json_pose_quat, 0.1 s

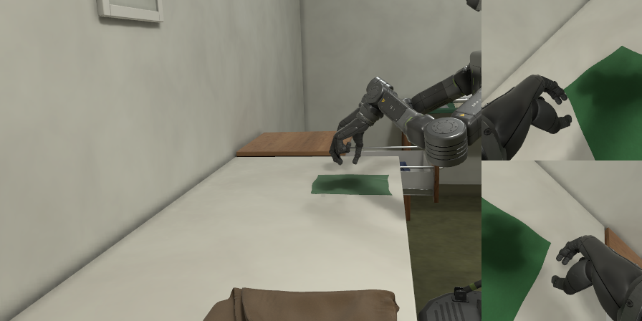R 497 -44 888, -1 0 -100, 100 0 -1, 30, tips 15 24 124, 23 70 125, 6 69 125, -10 40 66, -21 39 60. L 489 195 887, 0 0 -100, -100 1 0, 30, tips 15 -24 124, 23 -69 125, 7 -69 126, -10 -40 66, -21 -39 59. Base. Camera 360 1688 1227, 30 -93 -21, -95 -29 -7
{"right": {"position": [0.497, -0.044, 0.888], "rotation": [0.003, -0.707, -0.707, 0.003], "gripper": 0.030, "thumb": [0.015, 0.024, 0.124], "index": [0.023, 0.070, 0.125], "middle": [0.006, 0.069, 0.125], "ring": [-0.010, 0.040, 0.066], "little": [-0.021, 0.039, 0.060]}, "left": {"position": [0.489, 0.195, 0.887], "rotation": [0.001, -0.705, 0.709, -0.002], "gripper": 0.030, "thumb": [0.015, -0.024, 0.124], "index": [0.023, -0.069, 0.125], "middle": [0.007, -0.069, 0.126], "ring": [-0.010, -0.040, 0.066], "little": [-0.021, -0.039, 0.059]}, "base": [0.000, 0.000, 0.000]}

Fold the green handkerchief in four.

{"right": {"position": [0.496, -0.041, 0.882]}, "left": {"position": [0.487, 0.195, 0.881], "gripper": 0.029, "thumb": [0.015, -0.025, 0.124], "middle": [0.007, -0.068, 0.126]}}
